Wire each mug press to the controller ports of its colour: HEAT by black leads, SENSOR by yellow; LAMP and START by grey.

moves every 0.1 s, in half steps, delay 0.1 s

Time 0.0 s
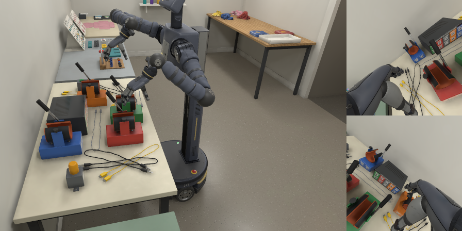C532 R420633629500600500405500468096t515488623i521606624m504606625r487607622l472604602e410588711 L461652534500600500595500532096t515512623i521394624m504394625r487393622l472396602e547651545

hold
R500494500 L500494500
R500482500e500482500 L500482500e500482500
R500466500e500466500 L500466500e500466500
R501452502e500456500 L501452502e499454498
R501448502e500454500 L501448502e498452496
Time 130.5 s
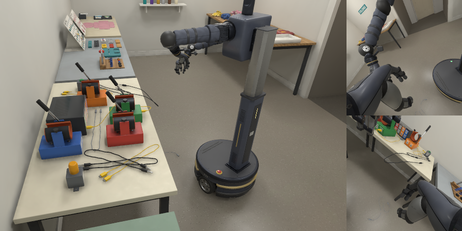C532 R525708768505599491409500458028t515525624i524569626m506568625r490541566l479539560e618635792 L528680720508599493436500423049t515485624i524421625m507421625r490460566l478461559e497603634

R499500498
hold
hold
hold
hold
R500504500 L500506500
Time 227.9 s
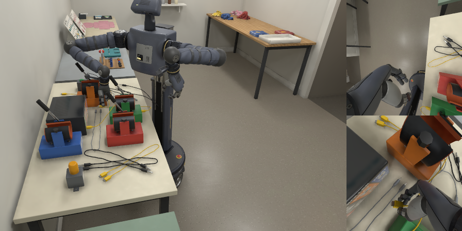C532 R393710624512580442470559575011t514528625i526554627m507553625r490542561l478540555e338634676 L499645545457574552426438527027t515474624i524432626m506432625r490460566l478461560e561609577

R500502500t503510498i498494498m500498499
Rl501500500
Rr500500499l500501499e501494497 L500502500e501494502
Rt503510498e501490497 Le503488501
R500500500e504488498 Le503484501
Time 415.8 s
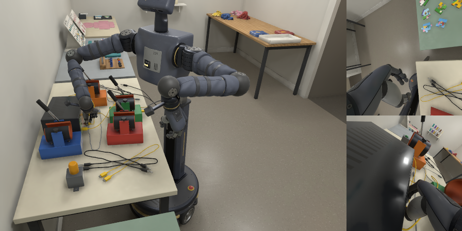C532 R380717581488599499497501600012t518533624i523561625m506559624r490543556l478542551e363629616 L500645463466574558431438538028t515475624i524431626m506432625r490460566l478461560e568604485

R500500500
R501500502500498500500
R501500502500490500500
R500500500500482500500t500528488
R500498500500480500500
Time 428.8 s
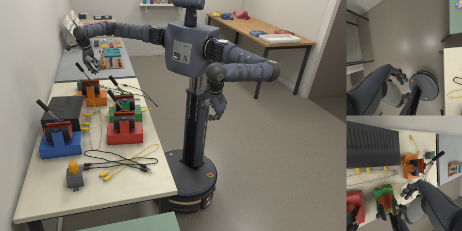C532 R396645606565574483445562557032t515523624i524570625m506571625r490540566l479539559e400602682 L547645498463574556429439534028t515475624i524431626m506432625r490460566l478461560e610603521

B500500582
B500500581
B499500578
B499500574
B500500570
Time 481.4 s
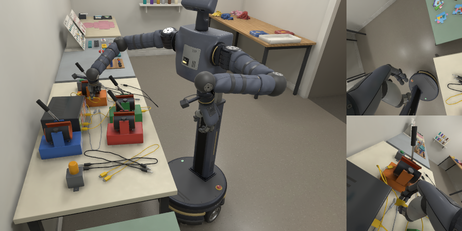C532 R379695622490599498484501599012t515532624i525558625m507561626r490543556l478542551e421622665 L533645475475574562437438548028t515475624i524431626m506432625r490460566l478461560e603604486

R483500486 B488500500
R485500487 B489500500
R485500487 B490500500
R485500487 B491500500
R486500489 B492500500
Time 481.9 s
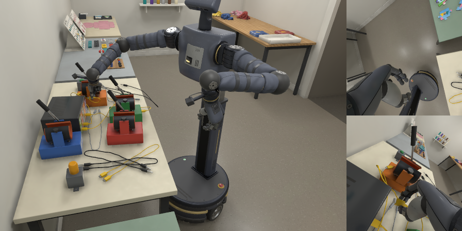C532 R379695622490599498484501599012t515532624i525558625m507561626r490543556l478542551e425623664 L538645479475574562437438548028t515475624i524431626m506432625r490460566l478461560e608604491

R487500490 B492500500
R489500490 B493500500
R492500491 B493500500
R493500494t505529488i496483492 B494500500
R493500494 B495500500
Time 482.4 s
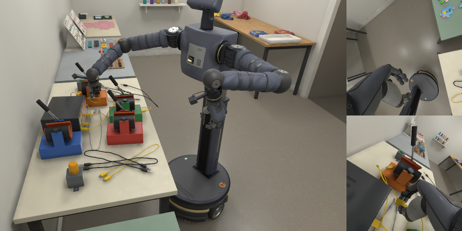C532 R379695622490599498484501599012t515532624i525558625m507561626r490543556l478542551e427623663 L541645482475574562437438548028t515475624i524431626m506432625r490460566l478461560e611604493

R494498496 B497500500
R496500495 B498500500
B498500500
R499500498
hold
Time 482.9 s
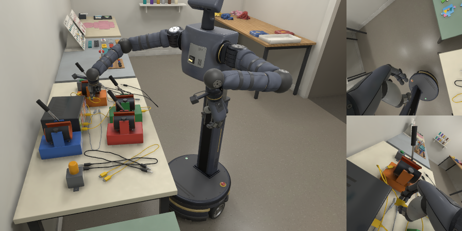C532 R379695622490599498484501599012t516532624i525558625m507560626r490543556l478542551e429623662 L542645483475574562437438548028t515475624i524431626m506432625r490460566l478461560e612604495

hold
hold
R507492482
R517480460
R531466436
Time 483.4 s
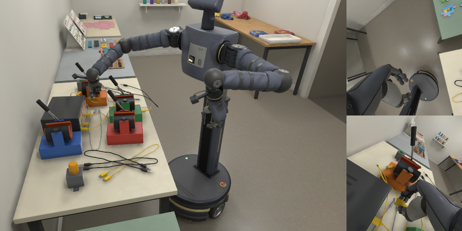C532 R380694620490599498484501599012t516532624i525558625m507560626r490543556l478542551e429623662 L542645483475574562437439548028t515475624i524431626m506432625r490460566l478461560e613604495

R545460422
R557456416e497480447
R568456420e495456448
R584458433497500499500e494442455
R595462448e496436460
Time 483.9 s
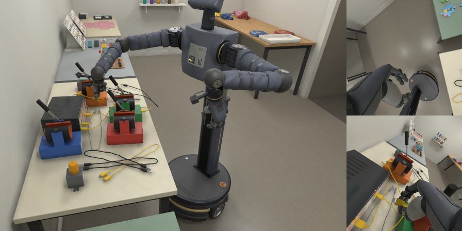C532 R395683599489599497484501599012t516532624i525558625m507560626r490543556l478542551e428618649 L542645483475574562437439548028t515475624i524431626m506432625r490460566l478461560e613603495

R603468460e499432463
R608474468
R608482477e508438459 Le500502500
R605490481e513426451
R607496484e514458452
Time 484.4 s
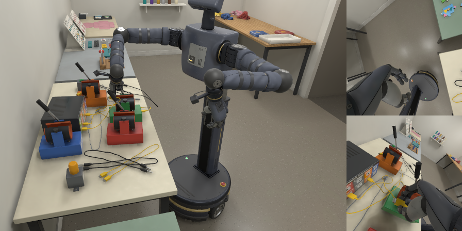C532 R425676589489599497484502599012t516532624i525558625m507560626r490543556l478542551e429597637 L542645483475574562437439548028t515475624i524431626m506432625r490460566l478461560e613604495

R611506485
R611520485
R609532485
R606544487502500499500
R602554484
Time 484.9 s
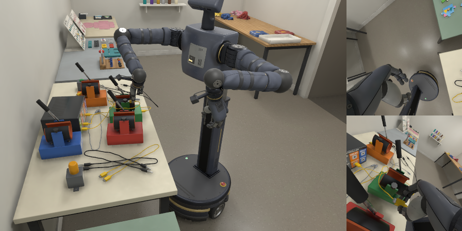C532 R455682585489599497484501599012t516532624i525558625m507560626r490543556l478542551e433602623 L542645483475574562437439548028t515475624i524431626m506432625r490460566l478461560e613604495

R597564482
R590570481
R586574476
R582576473501500497500e551572443
R575572472
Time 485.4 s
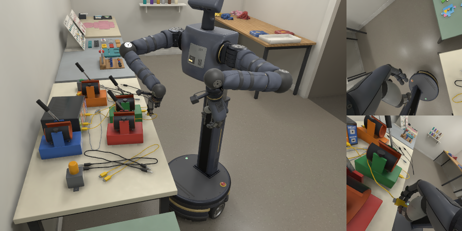C532 R479701579489599498484500599012t516532624i525558625m507560626r490543556l478542551e444618606 L542645483475574562437439548028t515475624i524431626m506432625r490460566l478461560e613603495

R567566473
R550548479
R533532486
R515516494
hold
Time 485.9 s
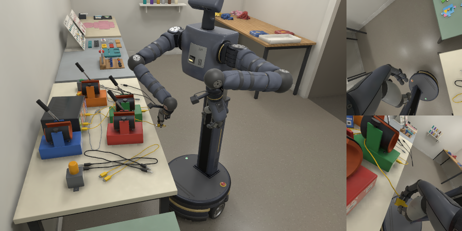C532 R491713574490599499484500599012t516532624i525558625m507560626r490543556l478542551e454628598 L542645483475574562437438548028t515475624i524431626m506432625r490460566l478461560e613603495

hold
hold
R500498500
hold
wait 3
R477498497500504500500
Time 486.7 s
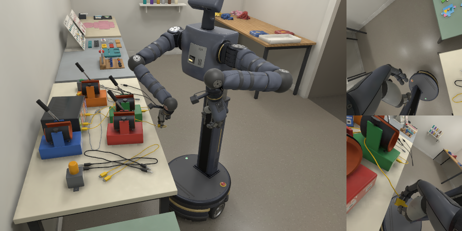C532 R491713574490599498484500599012t516532624i525558625m507560626r490543556l478542551e454628598 L542645483475574562437438548028t515475624i524431626m506432625r490460566l478461560e613603495

R454498494499510498500
R438510492499516498500
R433526492499516498500
R438526492499512498500
R449518494499506498500
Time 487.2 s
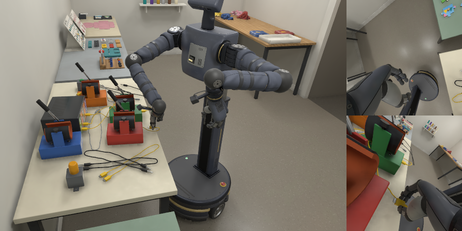C532 R477716572491600499495501600012t516532624i525558625m507560626r490543556l478542551e450628603 L542645483475574562437439548028t515475624i524431626m506432625r490460566l478461560e613603495

R472508495
R491502500
hold
hold
R497500499
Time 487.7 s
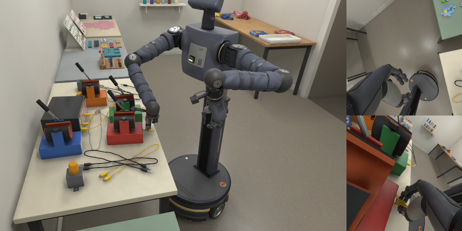C532 R472717572492600499497501600012t516532624i525558625m507560626r490543556l478542551e448629605 L542645483475574562437438548028t515475624i524431626m506432625r490460566l478461560e613603495

R495500498
R493500499
R490498498
R488498497
R485498496
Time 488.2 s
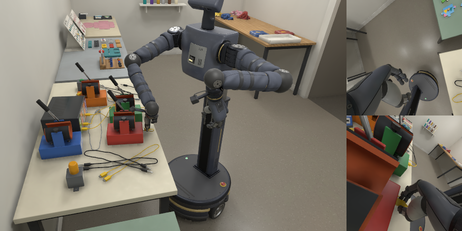C532 R471717571492600499496501600012t516532624i525558625m507560626r490543556l478542551e448629605 L542645483475574562437438548028t515475624i524431626m506432625r490460566l478461560e613603495

R483500496
R480500494
R479500492
R476498491
R477500492
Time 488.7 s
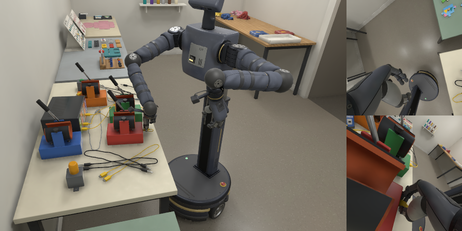C532 R469717571493600499496501600012t512533623i525558625m507560626r490543556l478542551e448629605 L542645483475574562437438548028t515475624i524431626m506432625r490460566l478461560e613603495

R478500490i495481492m499486493
R481500491
R483500492t510528489i497482492
R494500496t512527489i500483493
R502500499
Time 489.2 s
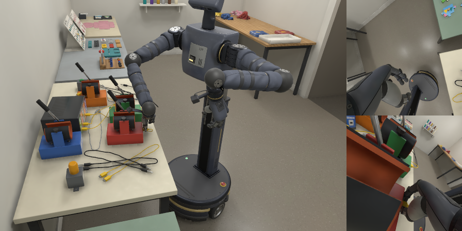C532 R467717570492600499496500600012t511533623i522559625m508561626r490543556l478542551e448628605 L542645483475574562437438548028t515475624i524431626m506432625r490460566l478461560e613603495

R502500499
Ri498482493
hold
hold
R498500501t506515496i499491497m498493497
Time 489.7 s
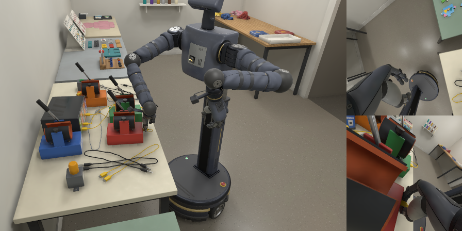C532 R468717570492600499496501600012t513533624i522559625m509560626r490543556l478542551e448628605 L542645483475574562437438548028t515475624i524431626m506432625r490460566l478461560e613603495

R499500503t499500500i500500499m500499500
R500500504t500499500i500502500m500502500
Rt500498500i500503500m501503500
R501500502t501498499i499504500m500504499
R501498502t502494500i500507500m500507500r500499502l500499501
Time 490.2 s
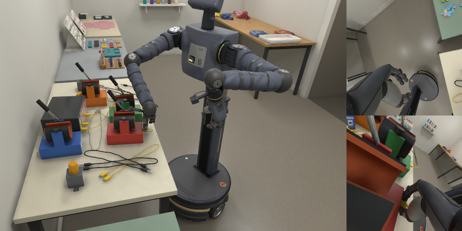C532 R468717571492600499496501600017t512530624i523561625m509563626r490543556l478542551e448628605 L542645483475574562437438548028t515475624i524431626m506432625r490460566l478461560e613603495

Rt502495500r500498504l500499504
Rt502497501i501504500m499503500r500499503l500499503
Rm498501500r500499506l501499506
Ri501501500r500499505l501499504
R502496499t501502500i501500500m499499500r500499505l501499504
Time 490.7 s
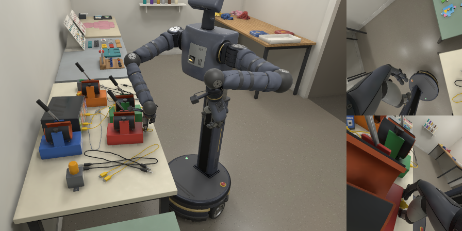C532 R468717571492600499497501600028t514525624i523568625m507569625r490541562l478540557e448628605 L542645483475574562437438548028t515475624i524431626m506432625r490460566l478461560e613603495

R503480501500502500500r500500502
R504462505500504500500i500499500r500500502
R506448515500514500500
R507440527500528500500
R501436543501544502500
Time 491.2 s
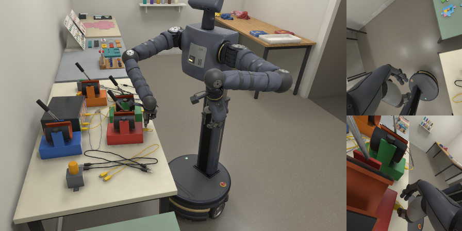C532 R469708573491600499504501600026t515526624i524567625m507568625r490540566l479539559e445624607 L542645483475574562437438548028t515475624i524431626m506432625r490460566l478461560e613603495

R493432553501556502500
R484432559502564499500
R480434559502566499500
R475436559502564499500
R475436559502562499500
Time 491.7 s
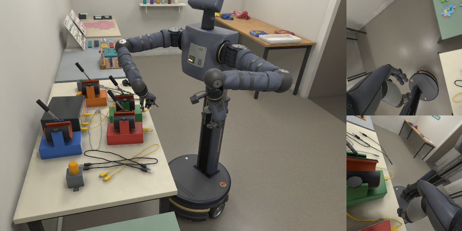C532 R466690588492600505555501583026t515526624i524567625m507568625r490540566l479539559e432615626 L542645483475574562437438548028t515475624i524431626m506432625r490460566l478461560e613603495

R476440556503560501500
R478446549503554501500
R481458537502542499500
R489472524500528500500e497482549
R494488511500514500500e500488520
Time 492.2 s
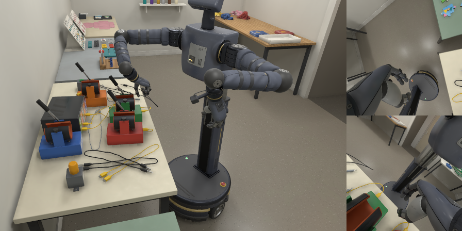C532 R460676601495599509588500548026t515526624i524567625m507568625r490540566l479539559e426608652 L542645483475574562437438548028t515475624i524431626m506432625r490460566l478461560e613603495

hold
hold
R500500500
hold
B500500494
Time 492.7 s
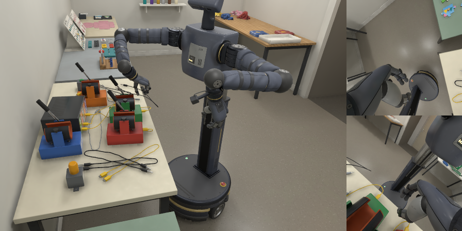C532 R460675601495599509589500545026t515526624i524567625m507568625r490540566l479539559e426606655 L542645483475574562437438548028t515475624i524431626m506432625r490460566l478461560e613603495

B500500484
B500500471
L496500502 B500500461
R497502503 B500500451
B500500442
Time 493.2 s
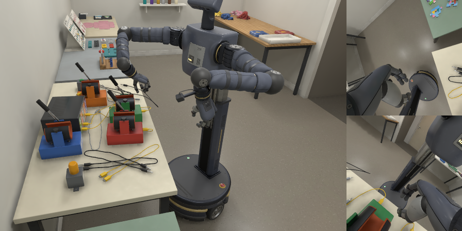C532 R458675613496599510594500535026t515526624i524567625m507568625r490540566l479539559e431606670 L526645486482574565443438555028t515475624i524431626m506432625r490460566l478461560e597603490

R500500504 L499498503 B500500434
B500500429
L498498501 B500500425
L498500501 B500500422
B500500421
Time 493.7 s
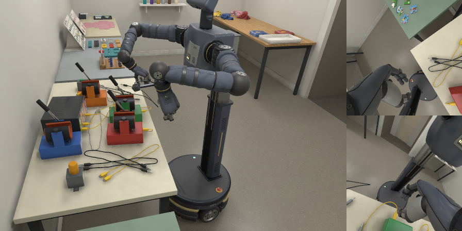C532 R458675638499599510599500511026t515526624i524567625m507568625r490540566l479539559e443606697 L493645498498574567458438567028t515475624i524431626m506432625r490460566l478461560e568603485

L501500502 B500500422
B500500425
B500500429
B500500435
B500500442
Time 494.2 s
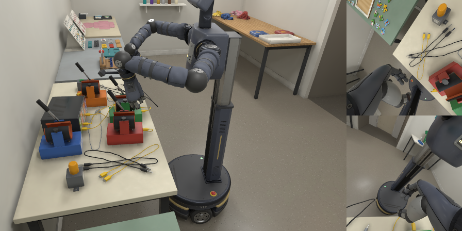C532 R465675666502599510599500483026t515526624i524567625m507568625r490540566l479539559e468606727 L460645522517574565478439576028t515475624i524431626m506432625r490460566l478461560e527603488

B500500451
L503500497 B500500462
R501498497 B500500473
R500498496 B500500484
L503500497 B501500494
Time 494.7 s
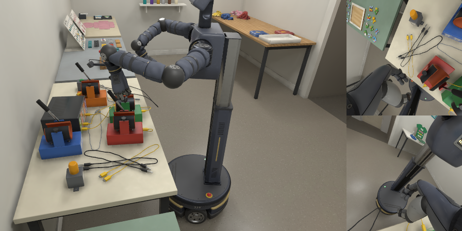C532 R472675680503599510595500468026t515526624i524567625m507568625r490540566l479539559e487606742 L445645539527574562490439578028t515475624i524431626m506432625r490460566l478461560e503603496

R499500498 B508500499
L499500498 B520500501
B532500500
B543500500
B552500500
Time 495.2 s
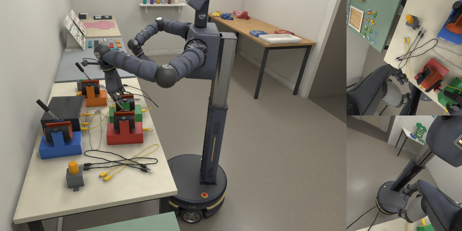C532 R463675681503599510595501468026t515526624i524567625m507568625r490540566l479539559e480606742 L437645539526574562490438578028t515475624i524431626m506432625r490460566l478461560e496603497

B559500500
B564500500
B565500500
B564500500
B561500500
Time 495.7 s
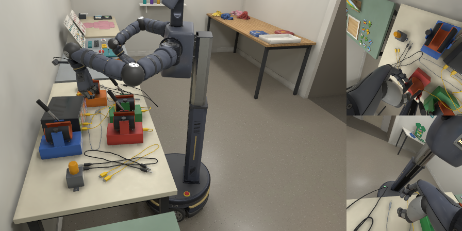C532 R430675682503599510595500468026t515526624i524567625m507568625r490540566l479539559e448606744 L403645540527574562490438578028t515475624i524431626m506432625r490460566l478461560e464603498

B555500500
B547500500
B537500500
B525500500
B513500500
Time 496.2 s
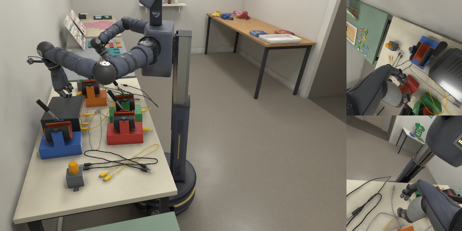C532 R403675684504599510595500468026t515526624i524567625m507568625r490540566l479539559e420606745 L376645542527574562490439578028t515475624i524431626m506432625r490460566l478461560e436603500

B504500503
B499500512
B499500525
R498500496 L503500497 B500500538
B500500548
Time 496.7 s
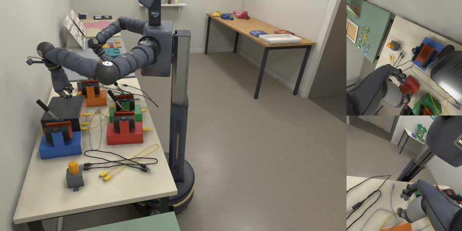C532 R400675680502599510596500473026t515526624i524567625m507568625r490540566l479539559e413606743 L380645537524574563487439578028t515475624i524431626m506432625r490460566l478461560e438603498

B500500557
B500500565
R504498500500498500500 L504498500 B500500571
L504498498 B500500575
B500500577
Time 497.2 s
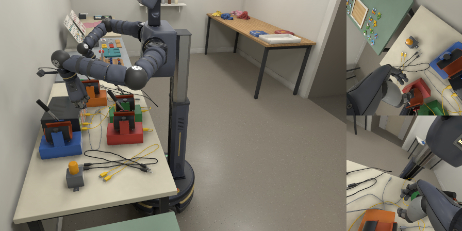C532 R390675657500599510600500497026t515526624i524567625m507568625r490540566l479539559e390606723 L405645513508574567469439572028t515475624i524431626m506432625r490460566l478461560e468603490

R499500498 B500500578
B500500576
B500500571
B500500565
B500500558
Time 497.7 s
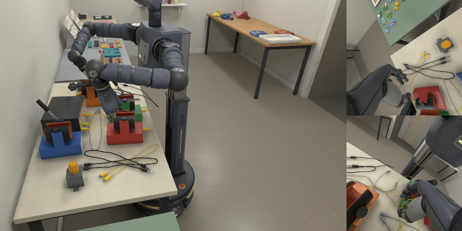C532 R387675628497599510597500525026t515526624i524567625m507568625r490540566l479539559e368606691 L440645494489574566450438561028t515475624i524431626m506432625r490460566l478461560e508603489

R499500503 L499500503 B500500549
B500500538
R499500503 L496500502 B500500526
B500500514
R497500503500502500500
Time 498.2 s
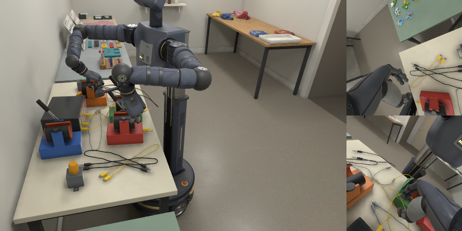C532 R388675612496599510592500539026t515526624i524567625m507568625r490540566l479539559e359606669 L461645488479574564441438552028t515475624i524431626m506432625r490460566l478461560e532603495

L497500503
hold
hold
R502500499
hold
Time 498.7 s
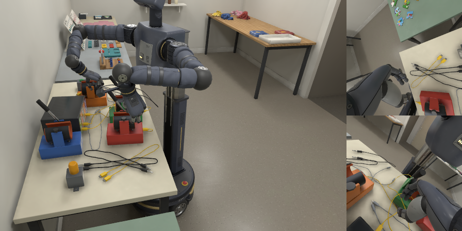C532 R388675613496599510592500538026t515526624i524567625m507568625r490540566l479539559e359606669 L461645488480574564441438553028t515475624i524431626m506432625r490460566l478461560e532604495

hold
hold
R499522507499508503500
R498546516497516508500
R498574525496524511500
R496592532496532515500
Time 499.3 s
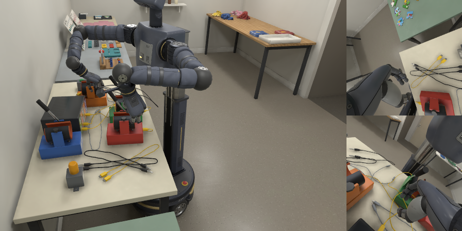C532 R387682615493599509595504531026t515526624i524567625m507568625r490540566l479539559e359610674 L461645488480574564441438553028t515475624i524431626m506432625r490460566l478461560e532604495

R495600535496534515500
R496594532497532514500
R497572523498524512500
R499546513500516509500
R499522507500508504500
